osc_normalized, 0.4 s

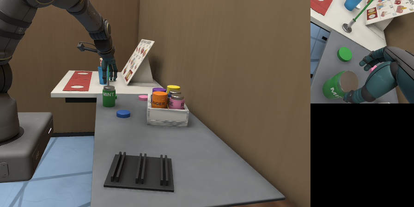R 369 308 113, 0 -1 -100, 45 89 0, 58, tips 13 4 105, 18 74 105, 3 74 106. Base. Camera 333 -606 293, 24 93 -29, 97 -23 7

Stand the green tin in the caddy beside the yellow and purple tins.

[0.006, 0.005, -0.054, 0.000, 0.000, 0.000, -0.44, 0.000, 0.000, 0.000, 0.000, 0.000, 0.000, 0.000, 0.000, 0.000, 0.000, 0.000, 0.000]
